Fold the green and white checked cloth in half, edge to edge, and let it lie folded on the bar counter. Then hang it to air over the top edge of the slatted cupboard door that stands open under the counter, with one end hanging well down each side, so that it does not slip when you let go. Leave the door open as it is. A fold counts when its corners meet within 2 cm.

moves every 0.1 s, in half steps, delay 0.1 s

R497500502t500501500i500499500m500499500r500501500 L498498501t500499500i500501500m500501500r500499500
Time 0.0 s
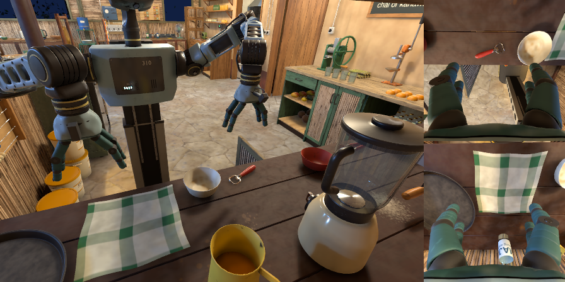C530 R435574347500600500593500537112t519434631i519566631m481566631r481434631e371536388 L532575410500600500407500463112t519566631i519434631m481434631r481566631e535506486

R497502502500496500500t500512500i500488500m500488500r500512500 L499502507496498500500t500488500i500512500m500512500r500488500
R497506502500492500500 L499506514490494503500
R494510501500486500500t500511500i500489500m500489500r500511500 L500510525482486505500t500489500i500511500m500511500r500489500
R492516502500478500500t500510499i500490499m500490499r500510499 L502514536473480509500t500489500i500511500m500511500r500489500
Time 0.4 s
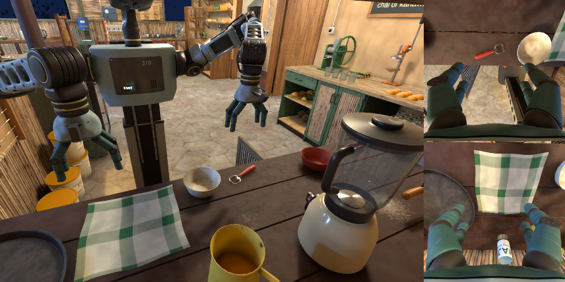C530 R434575347500600500591500541092t519446631i519555632m481555632r481445632e371536387 L532576412499600495409497460093t519554631i519445631m481445631r481555631e537507490

R489520501500474500500t500511500i500490500m500490500r500510500 L503518542466476510500t500489500i500511500m500511500r500489500
R489522501500470500500t500511500i500489500m500489500r500511500 L502522545463474512500t500489500i500511500m500511500r500489500
R488522500500470500500t500512500i500489500m500489500r500511500 L499522544464474513500t500489500i500511500m500511500r500489500
R487524498499470498500t500512500i500489500m500489500r500511500 L499524544464474513500t500489500i500511500m500511500r500489500
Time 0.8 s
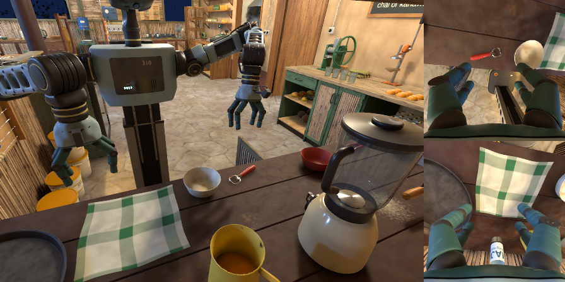C530 R433579347500600500583500555068t519459631i519543631m481543631r481457631e369538387 L533579418494597475416482449069t519541631i519457631m481457631r481543631e543519509

R487526498499470498500t500512500i500489500m500489500r500511500 L493526536466474512500t500489500i500511500m500511500r500489500
R488526500500468500500t500512500i500489500m500489500r500511500 L482528526467472511500t500488500i500511500m500511500r500489500e494752551
R487528498500466500500t500505500i500488500m500488500r500512500 L473530513472468511500t500495500i500512500m500512500r500488500e474716524
R485530497500464500500t500505500i500495500m500495500r500505500 L468532504478462510500t500494500i500505500m500505500r500495500
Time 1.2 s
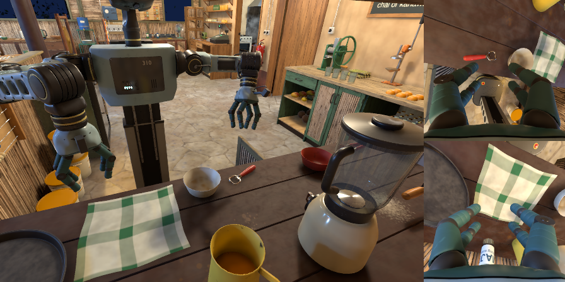C530 R432582347500600500573500568045t519472631i519533632m481533632r481467632e367539387 L532583422492590457425466443046t519529632i519467632m481467632r481533632e545547519

R483530498500464500500i500494500m500494500r500506500 L459534489487458510500i500506500m500506500r500494500
R484528500500464500500t500506498i500494498m500494498r500506498 L446532473494456510500t500494498i500507498m500507498r500493498e511478482
R487524501500468500500t500511497i500483495m500483495r500517495 L444530462501460511500t500488496i500518495m500518495r500482495e525458458
R490522499500474500500t500499500i500499500m500499500r500501500 L451526461506466510500t500500499i500501500m500501500r500499500e518498435
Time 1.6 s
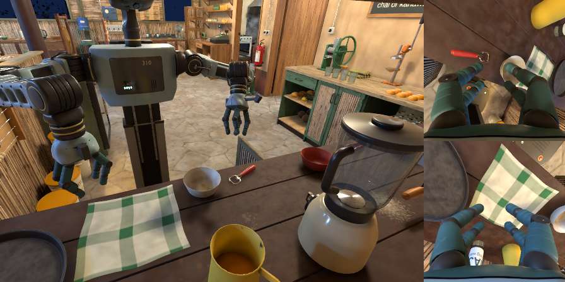C530 R429588347500600500556500583028t519478630i519522630m481522630r481478630e365542387 L523589418499586449445457428028t519522630i519478630m481478630r481522630e543560518

R492518498500480500500t500496501 L457520460509472508500t500503501e504548413
R493514499499482498500t500494502 L454518455511474508500
R491516500499480498500 L442520441514472508500
R489518501500478500500 L429522427518468508500
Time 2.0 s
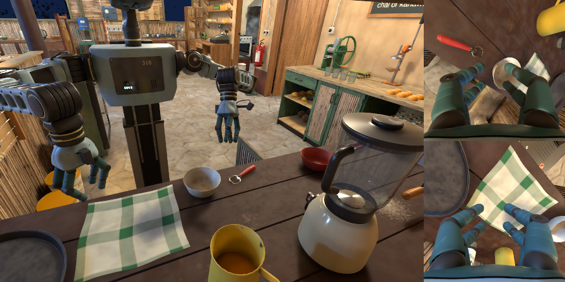C530 R428591346500600500546500589033t519475631i519524631m481524631r481476631e363543387 L516593411502589455461460417033t519524631i519476631m481476631r481524631e542570502

R488522500500476500500 L420524419521464509500
R488524500500474500500 L416524416521462509500e446534342
R488526500500472500500 L416526416521462509500e452500357
R489526501500470500500 L419530417521462509500e454478370
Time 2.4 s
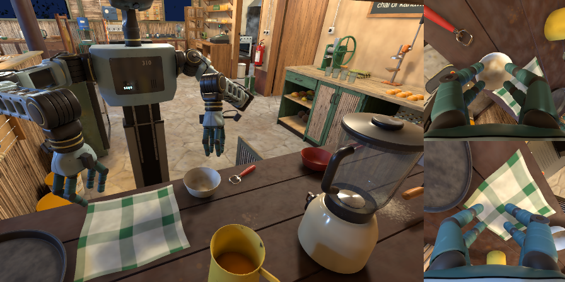C530 R427595346500600500534500594034t519475631i519525631m481525631r481475631e362545388 L505597399505594466479468408033t519525631i519475631m481475631r481525631e536577482

R489532501500466500500 L423534420521462509500e451466381
R488538500500462500500 L424538419519462510500e440470389
R488544500500460500500 L425540420519462510500
R487548498499456498500 L427544424518464511500
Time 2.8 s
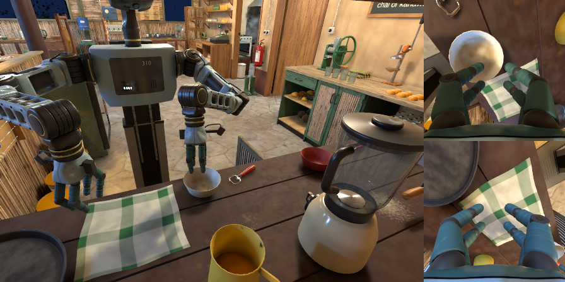C530 R425601345500600500514500599034t519475631i519525631m481525631r481475631e361547388 L491603385506598480501480402033t519525631i519475631m481475631r481525631e527573461

R486554499500454500500 L433546430518466511500
R487556501500454500500 L439548436515468510500
R488558502500454500500 L442548438515470510500
R489556501499456498500 L447548443512472509500
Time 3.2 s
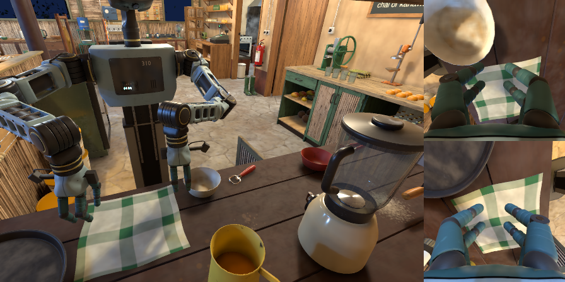C530 R423610345500600500488500599034t519475631i519525631m481525631r481475631e360550388 L480611373504600493521492403033t519525631i519475631m481475631r481525631e512571447

R491546500499462498500 L456542454509476508500
R491536500500470500500 L467532466507482505500
L481520483
R497508504
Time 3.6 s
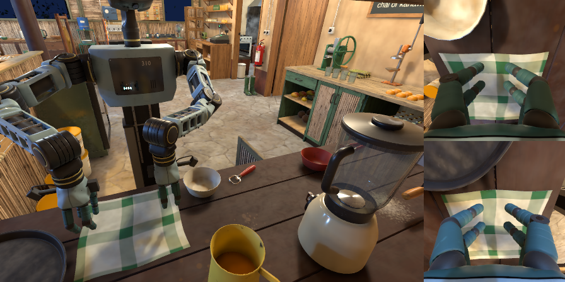C530 R421618344500600501467500594034t519475631i519525631m481525631r481475631e359553389 L472617365501600500534500406033t519525631i519475631m481475631r481525631e498568439

L500504500499498503500
hold
hold
hold
